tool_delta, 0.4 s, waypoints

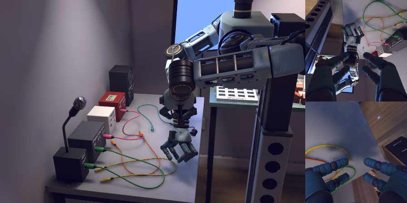R 80 675 949, -10 92 -39, 69 -22 -69, 28, tips 19 -22 109, 19 22 109, -19 22 109, -19 -22 109. L 69 423 872, 1 74 67, -100 0 1, 31, tips 19 24 131, 19 -23 131, -19 -23 131, -19 24 131. Base. Camera 717, -1 41 91, 100 2 0

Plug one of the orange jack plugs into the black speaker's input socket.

R506493531500500500501t500499500i500500500m500500500r500500500 L500501500500500500499t500500500i500499500m500499500r500501500 B500500500
